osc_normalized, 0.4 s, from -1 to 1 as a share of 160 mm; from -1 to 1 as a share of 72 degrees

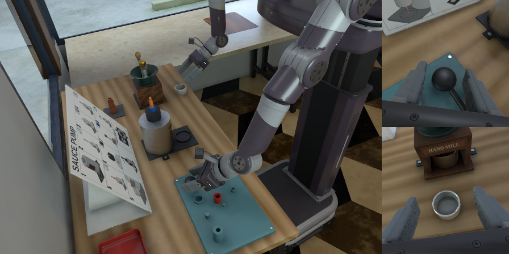R 331 -427 70, 79 -12 -60, -16 -99 0, 83. L 585 87 34, 49 -59 -64, -77 -63 0, 56. Base. Camera 809 615 743, -32 -69 -65, -87 48 -8

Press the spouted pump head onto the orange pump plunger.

[0.000, 0.000, 0.000, 0.000, 0.000, 0.000, -0.76, 0.000, 0.000, 0.000, -0.006, 0.002, 0.000, 0.45, 0.000, 0.000, 0.000]
